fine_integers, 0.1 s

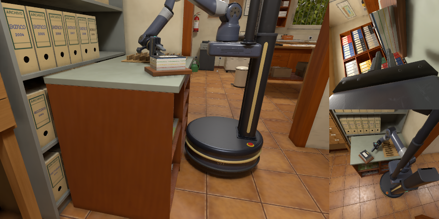R 385 394 870, -72 66 -21, 13 -17 -98, 17. Base. Camera 74 1410 968, 26 -89 -38, -96 -29 1
38508,39356,87001,-16815,-7085,6195,1742,0,0,0

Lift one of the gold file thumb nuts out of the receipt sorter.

38422,34013,86781,-18288,-7243,5791,4593,-9,7,5
